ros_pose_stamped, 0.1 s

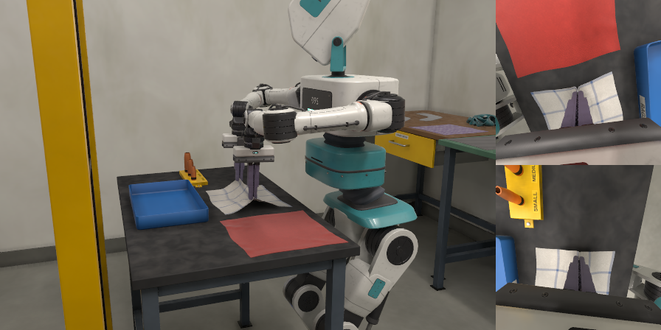R 310 -304 848, 4 -1 -100, -99 12 -4, 2. L 334 -75 845, 3 -1 -100, 99 -11 3, 2. Base. Camera 812 1323 1313, -31 -92 -24, -95 32 -1
right_pose: {position: {x: 0.3098, y: -0.3039, z: 0.8477}, orientation: {x: -0.665, y: 0.747, z: -0.017, w: 0.015}}
right_gripper: {position: 0.0024}
left_pose: {position: {x: 0.3339, y: -0.0749, z: 0.8455}, orientation: {x: 0.745, y: 0.667, z: 0.010, w: 0.013}}
left_gripper: {position: 0.0022}
base: {forward: 0.0000, left: 0.0000, turn_left: 0.000}

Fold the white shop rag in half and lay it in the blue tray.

right_pose: {position: {x: 0.3153, y: -0.3041, z: 0.9009}, orientation: {x: -0.664, y: 0.746, z: -0.037, w: 0.033}}
right_gripper: {position: 0.0037}
left_pose: {position: {x: 0.3381, y: -0.0740, z: 0.8970}, orientation: {x: 0.746, y: 0.664, z: 0.028, w: 0.032}}
left_gripper: {position: 0.0034}
base: {forward: -0.0001, left: 0.0000, turn_left: 0.000}
